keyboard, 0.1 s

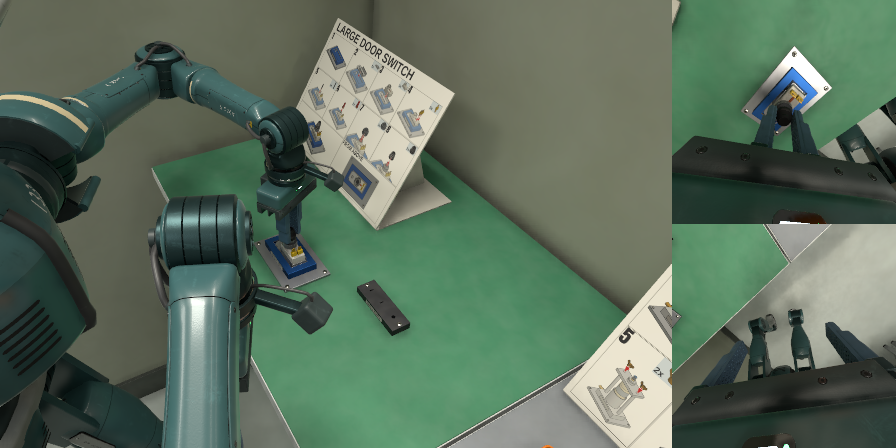R -98 493 316, 0 100 0, 6 0 -100, 110. L -77 650 733, 0 100 -1, -52 -1 -85, 21. Base. Camera 721, 1 65 76, 100 -1 0

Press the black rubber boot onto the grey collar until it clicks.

L> f3 x11
